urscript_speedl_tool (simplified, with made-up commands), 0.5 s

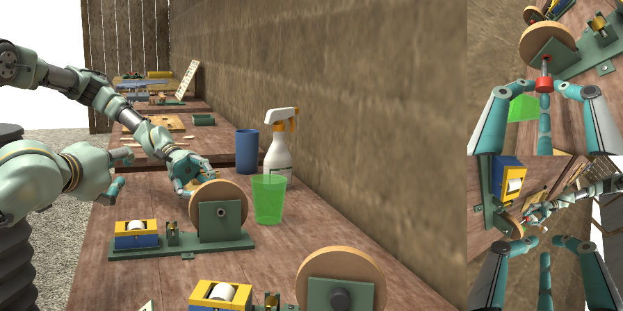R -209 218 829, 27 21 94, -12 -96 25, 27, tips 0 -21 146, 19 11 147, -19 11 146. L -57 332 1068, 61 33 -72, -77 46 -44, 21, tips 0 22 146, 19 -13 146, -9 -6 142. Base. Camera 420, 0 23 97, 100 0 0

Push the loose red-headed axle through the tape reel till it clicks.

right: speedl(in_tool([0.000, 0.000, 0.000, 0.00, 0.00, 0.00]), a=5)
right: rq_move(206)
right: set_thumb([0.000, 0.000, 0.000])
right: set_index([0.000, 0.000, 0.000])
right: set_middle([0.000, 0.000, 0.000])
left: speedl(in_tool([-0.006, 0.004, 0.006, 0.01, -0.02, 0.00]), a=5)
left: rq_move(244)
left: set_thumb([0.000, 0.000, 0.000])
left: set_index([0.000, 0.000, 0.000])
left: set_middle([0.000, 0.000, 0.000])
set_base([0.000, 0.000, 0.000])
